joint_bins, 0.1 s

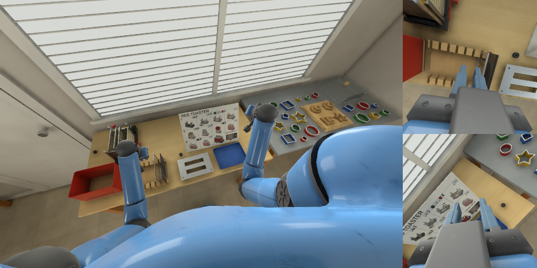R joints 26 9 132 0 -97 16, 510 -422 370, 62 -29 -73, -59 -78 -19, 40. L joints -1 3 114 -1 -102 1, 497 209 202, 26 1 -96, 1 -100 -1, 16. Torso joints 800. Base. Camera 99 -20 914, 54 -15 -83, -27 -96 0

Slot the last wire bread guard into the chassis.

128 128 128 128 128 128 109 121 119 135 127 130 135 44 128 128 128 128
